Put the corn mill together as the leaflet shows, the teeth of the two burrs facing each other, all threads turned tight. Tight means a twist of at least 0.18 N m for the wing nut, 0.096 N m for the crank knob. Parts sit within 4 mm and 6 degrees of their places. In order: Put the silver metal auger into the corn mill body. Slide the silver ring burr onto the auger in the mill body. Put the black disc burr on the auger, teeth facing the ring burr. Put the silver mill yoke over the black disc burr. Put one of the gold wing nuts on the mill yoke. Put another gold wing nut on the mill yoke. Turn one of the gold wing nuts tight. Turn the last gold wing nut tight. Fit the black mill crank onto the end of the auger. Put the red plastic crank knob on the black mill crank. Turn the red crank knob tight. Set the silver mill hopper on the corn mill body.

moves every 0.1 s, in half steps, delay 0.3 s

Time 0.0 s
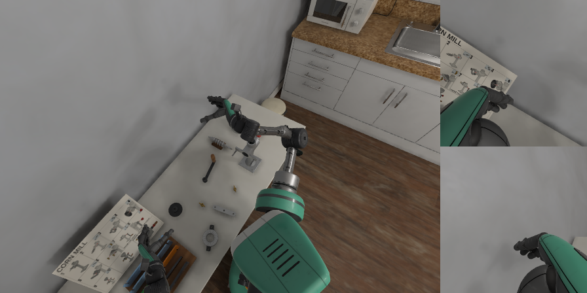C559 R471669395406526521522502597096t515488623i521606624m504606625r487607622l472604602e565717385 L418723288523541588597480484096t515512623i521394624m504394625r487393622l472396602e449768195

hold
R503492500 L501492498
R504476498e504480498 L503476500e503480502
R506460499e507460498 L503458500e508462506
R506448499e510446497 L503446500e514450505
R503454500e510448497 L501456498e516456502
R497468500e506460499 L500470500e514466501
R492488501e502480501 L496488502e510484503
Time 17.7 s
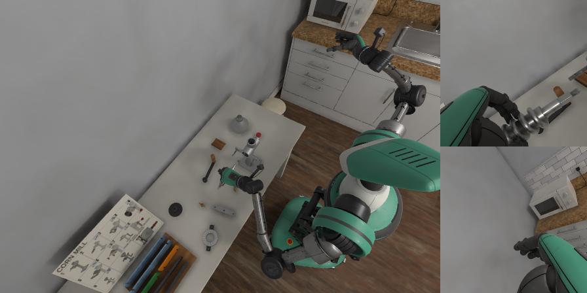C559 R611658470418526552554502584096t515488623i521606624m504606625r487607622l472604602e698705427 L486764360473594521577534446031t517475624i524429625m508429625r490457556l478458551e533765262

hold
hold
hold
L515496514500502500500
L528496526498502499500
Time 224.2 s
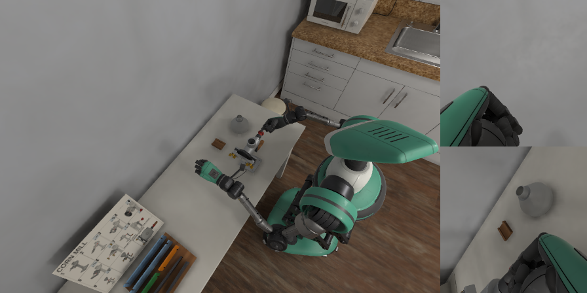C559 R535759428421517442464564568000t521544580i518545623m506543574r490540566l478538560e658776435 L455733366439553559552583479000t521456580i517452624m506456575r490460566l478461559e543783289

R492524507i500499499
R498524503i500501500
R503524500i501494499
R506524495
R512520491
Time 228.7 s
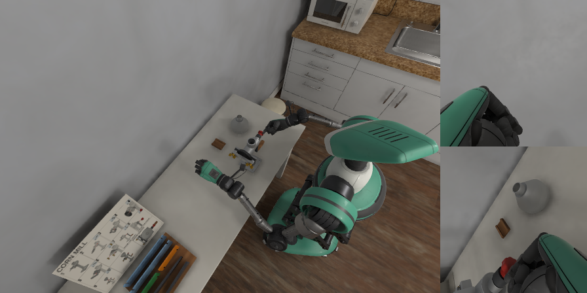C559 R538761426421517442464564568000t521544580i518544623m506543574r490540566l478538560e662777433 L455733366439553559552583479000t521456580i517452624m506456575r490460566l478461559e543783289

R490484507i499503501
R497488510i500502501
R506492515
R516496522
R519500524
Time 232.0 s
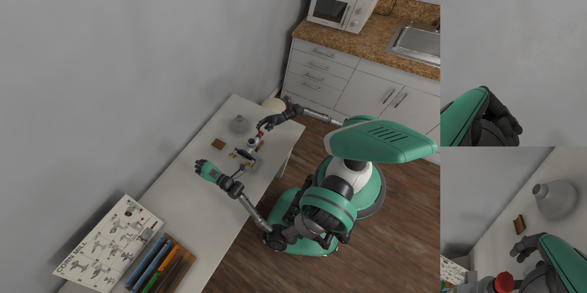C559 R539764434438502422434552554065t515507625i524587625m506586626r490540566l478539559e664776434 L455733366439553559552583479000t521456580i517452624m506456575r490460566l478461559e543783289

R501498498522500531500t500501500i500499500
R501500498522500531500t500508499i499495499m500496499r500501498l501500499
R500498500522500531500t500500499i500499500m500499500r500501500l501500500
R498500499522500531500t500501500i500501500
R498498499522500531500t500498500r500500501
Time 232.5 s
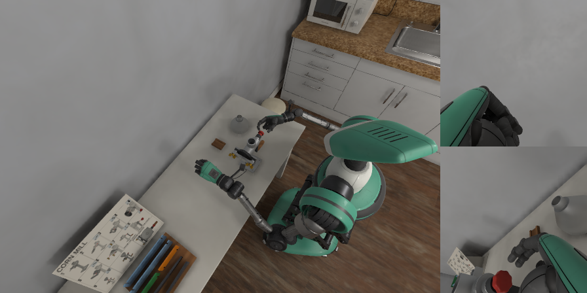C559 R539764434440500420422523558048t515515625i524577625m506578625r490540566l478539559e663782426 L455733366439553559552583479000t521456580i517452624m506456575r490460566l478461559e543783289

R500500497522500531500
R501500498522500531500
R500500500522500531500
R500498500523500532500
R500498500522500531500
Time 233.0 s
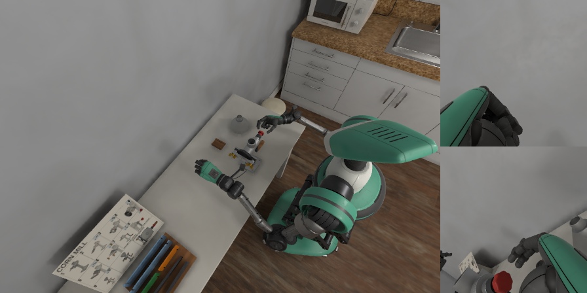C559 R539764434440501420420491559045t515516624i524577625m506577625r490541566l479539559e658788416 L455733366439553559552583479000t521456580i517452624m506456575r490460566l478461559e543783289

R501500498522498531500
R500500497522498531500
R498498499522500531500e472502494
R500500500522500531500e481498506
R500500500522500531500e484496515
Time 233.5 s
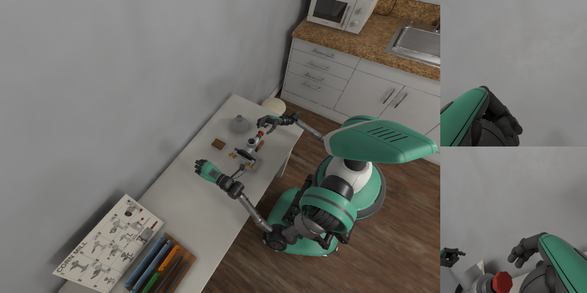C559 R539764434440501420426462555046t515516624i524577625m506577625r490540566l479539559e650791408 L455733366439553559552583479000t521456580i517452624m506456575r490460566l478461559e543783289

R501500498522500531500e483496517
R500500500522500531500
R500500500522500531500e475496514
R500500500522498531500e477494518
R500500500519498529500
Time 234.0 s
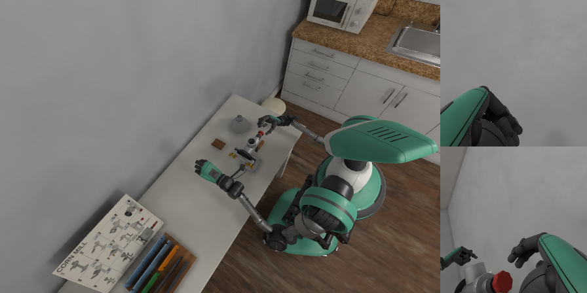C559 R539764433440501420441431543046t515516624i524577625m506577625r490540566l479539559e644791410 L455733366439553559552583479000t521456580i517452624m506456575r490460566l478461559e543783289

R500498500513500520500
hold
hold
hold
R494500488e508496509
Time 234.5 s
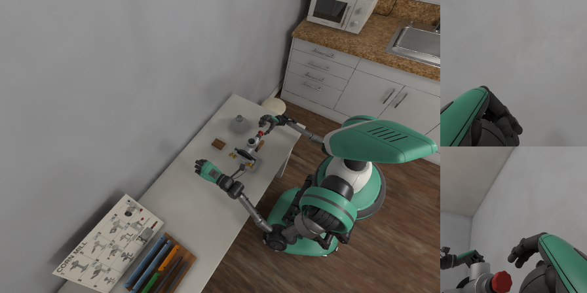C559 R539765433441500420460413529046t515516624i524577625m506577625r490540566l479539559e638790412 L455733366439553559552583479000t521456580i517452624m506456575r490460566l478461559e543783289

R487502478498500499500e513496510
R484504471e508500503
R485504474
R490500483
R495500494
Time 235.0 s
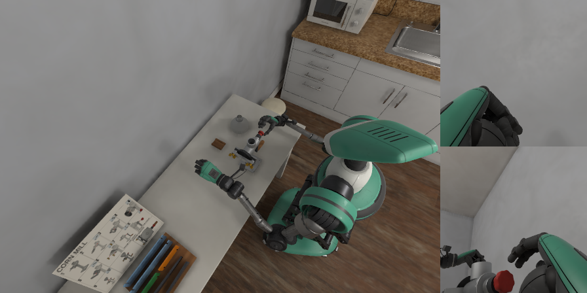C559 R538764432440501420460413529046t515516624i524577625m506577625r490540566l479539559e639790413 L455733366439553559552583479000t521456580i517452624m506456575r490460566l478461559e543783289

hold
R500500500
hold
hold
Rt500503500i500498500m500497500
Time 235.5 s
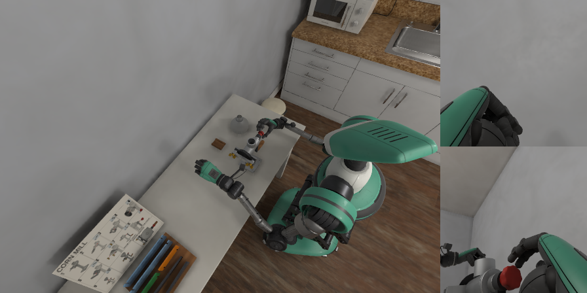C559 R535765428440500420460413529046t515516624i524577625m506577625r490540566l479539559e639790412 L455733366439553559552583479000t521456580i517452624m506456575r490460566l478461559e543783289

Rt500505500i500495500m500495500
Rm500495500
Rt500504500i500495500m500495500
Rt500504500i500495500m500495500
Rm500495500
Rt500503500i500495500m500495500
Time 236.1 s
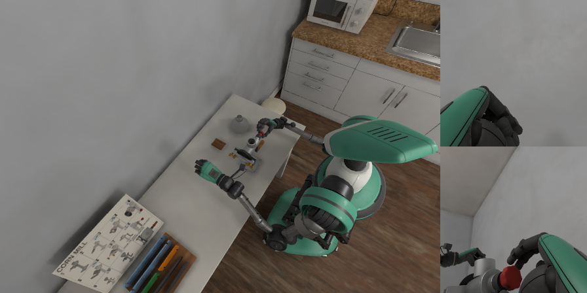C559 R535765428440500420460413529037t515521624i524573625m506572625r490540566l479539559e639790412 L455733366439553559552583479000t521456580i517452624m506456575r490460566l478461559e543783289

Rt500503500i500495500m500500499
Rt500504500i500495500m500501499
Rt500504499i500499499m500496498
Rt501511497i499495498m500491498r500500497l500500498
Rt501515496i499493498m500490498
Ri499492498r500500497l501500497
Rr500500497
Rt501515496r500500497l501501498
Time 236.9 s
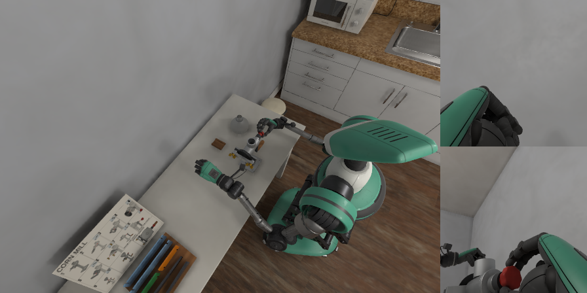C559 R535765428440500420460413529028t515525624i524567625m506568625r490540566l479539559e639790412 L455733366439553559552583479000t521456580i517452624m506456575r490460566l478461559e543783289

Rr500500497l500500498
Rr500500497l500500498
hold
Rr500501497l500501498
hold
R501500498490498487500
R501500498475498464500r500501498l500501498
R501500498463500445500
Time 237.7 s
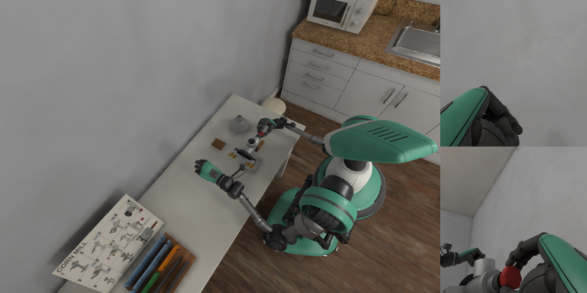C559 R535765428440500420460413529026t516526624i524566625m506568625r490540559l479540554e639790412 L455733366439553559552583479000t521456580i517452624m506456575r490460566l478461559e543783289

R501500498458500439500t501516496i498491498m499489496r500501499
R501500498456500438500t502519495m499488496r499502499
R501500498456500438500t502520494i498489497m499487495
R501502498458500436500
R501502498458500436500
